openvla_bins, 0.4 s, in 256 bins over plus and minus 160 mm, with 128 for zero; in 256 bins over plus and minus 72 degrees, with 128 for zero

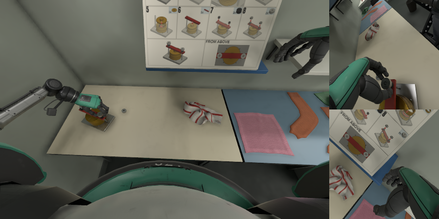R 394 -140 378, -1 55 83, -14 -83 54, 65, tips 15 7 124, 21 86 126, 4 86 125, -13 87 122, -28 89 109. L -344 25 629, 0 56 83, -99 9 -6, 29, tips 17 -23 125, 24 -68 125, 6 -67 125, -10 -43 55, -22 -42 51. Base. Head 2 55. Camera 1430, 0 -55 -83

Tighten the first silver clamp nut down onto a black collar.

128 128 128 128 128 128 172 128 128 128 128 128 128 128 128 128 128 128 128 128 128 128 128 128 128 128 92 74 80 128 127 128 128 128 128 128 128 128 128 130 133 128 130 132 128 128 128 128 128
